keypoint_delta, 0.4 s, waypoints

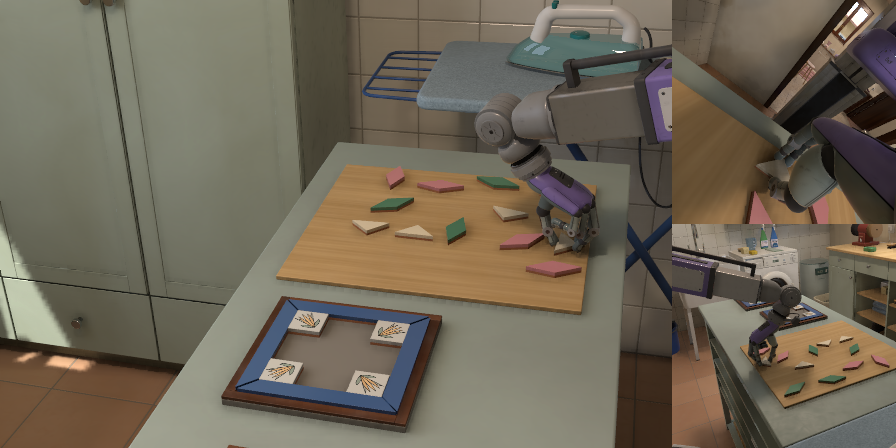R 338 791 1369, 0 100 0, 93 0 -36, 22, tips 15 28 122, 24 64 123, 6 65 123, -8 31 76, -18 32 69. Base. Camera 814, -2 48 88, 100 4 0

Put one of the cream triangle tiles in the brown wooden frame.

R488475490515500494487500508t501513497i499493498m500494498r500499495l502498493 B500500500
